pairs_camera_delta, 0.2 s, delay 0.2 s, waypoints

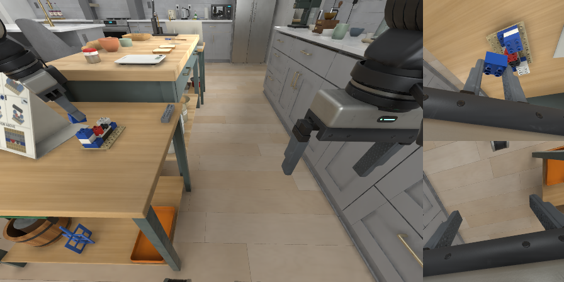R 186 42 248, 0 76 65, -100 -2 2, 110. L -376 -76 422, 17 60 78, -79 -40 48, 30. Base. Camera 355, 0 -76 -65

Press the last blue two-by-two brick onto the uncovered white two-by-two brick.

R: position x=+0 y=+0 z=+0 | L: position x=-26 y=-44 z=+90 rotation rx=+12.5 ry=-21.4 rz=-24.1 grip=-30 | base forward=+0 left=+0 turn_left=+0.0
